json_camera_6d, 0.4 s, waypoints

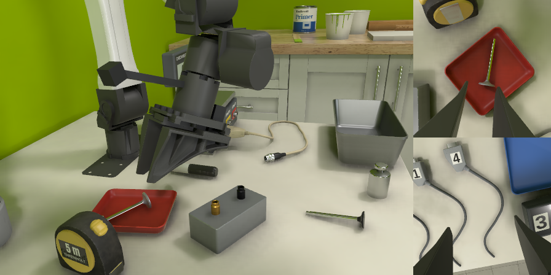R -16 160 42, -2 91 41, 31 -39 87, 75. L -81 45 482, -26 96 9, -54 -22 81, 34. Camera 282, -4 -93 -37
{"right": {"position": [-0.016, 0.160, 0.042], "rotation": [-0.950, -0.148, 0.274, 0.310, -0.385, 0.869], "gripper": 0.075}, "left": {"position": [-0.081, 0.045, 0.482], "rotation": [-0.798, -0.166, -0.579, -0.541, -0.223, 0.811], "gripper": 0.034}}

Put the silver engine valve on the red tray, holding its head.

{"right": {"position": [-0.016, 0.160, 0.042], "rotation": [-0.950, -0.148, 0.273, 0.310, -0.385, 0.869], "gripper": 0.075}, "left": {"position": [-0.083, -0.009, 0.460], "rotation": [-0.796, -0.167, -0.581, -0.542, -0.229, 0.809], "gripper": 0.060}}
